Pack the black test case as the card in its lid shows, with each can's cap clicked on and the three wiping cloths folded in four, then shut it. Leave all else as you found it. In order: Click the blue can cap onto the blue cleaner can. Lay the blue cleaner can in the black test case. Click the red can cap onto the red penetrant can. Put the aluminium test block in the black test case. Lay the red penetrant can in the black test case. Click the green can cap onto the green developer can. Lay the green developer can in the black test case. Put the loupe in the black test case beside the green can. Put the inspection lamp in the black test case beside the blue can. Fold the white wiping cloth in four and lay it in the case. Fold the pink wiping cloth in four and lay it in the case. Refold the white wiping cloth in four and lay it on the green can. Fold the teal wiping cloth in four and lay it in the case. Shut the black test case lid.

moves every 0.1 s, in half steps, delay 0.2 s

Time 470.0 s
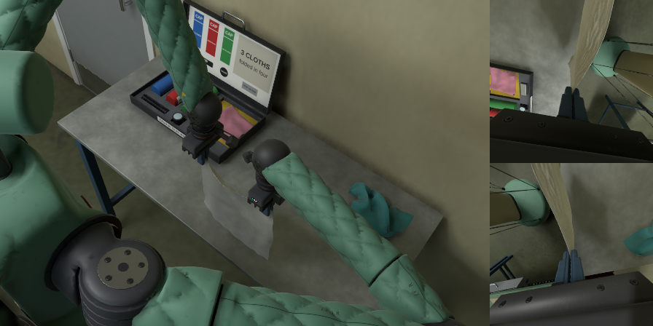C552 R525755406503600498563500577002e590694302 L480754445494600504437499423002e431585463

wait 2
R493496501500504500500 L500498506500504500500
R489498505500508500500 L502500514500508500500
R483498508500514500500 L505500526500514500500e493528545
R478498512500520500500 L509500533501520499500e487530553
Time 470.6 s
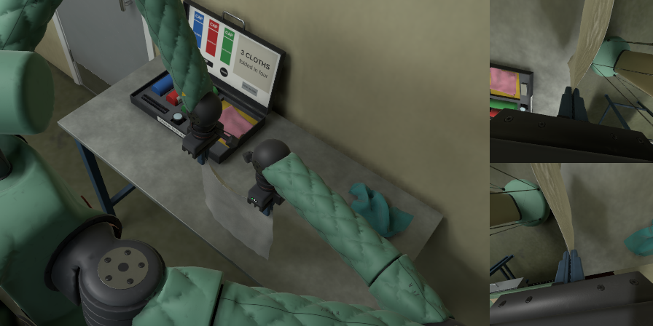C552 R524755406503600498565500576002e590695303 L480754446494600504435499424002e430586465

R473496515500524500500 L512500541500524497500e483534560
R470498515500526500500 L511500544499526499500e481536559
R470498515500528500500 L513500546500528500500e483538558
R470498515500528500500 L514500544501528499500e483540555
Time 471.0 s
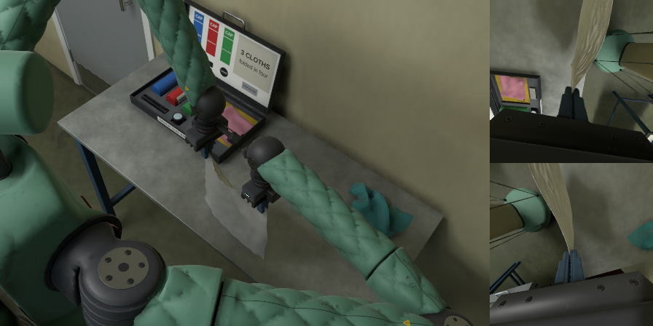C552 R520755409502600497575500566002e591696309 L483754453495600504424499434002e426590475

R470496515500528500500 L516500543501528499500
R467496515500528500500 L514500541500528497500
R466498516500528500500 L512500541499528499500e471552568
R463500516500528500500 L510500540499528499500e461564581
